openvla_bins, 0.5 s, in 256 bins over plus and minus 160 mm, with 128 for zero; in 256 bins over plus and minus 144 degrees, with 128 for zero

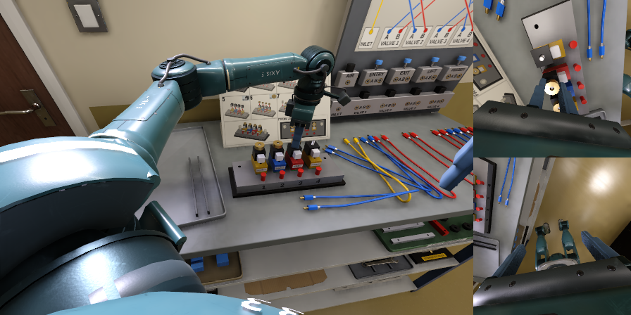R 264 48 172, 0 77 64, 70 46 -55, 110. L 173 -49 574, -1 77 64, -38 59 -71, 25. Base. Head 46 40. Camera 1353, 0 -77 -64

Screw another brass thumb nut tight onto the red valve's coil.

128 128 128 128 128 128 255 128 128 128 128 168 161 35 128 128 128 128 128
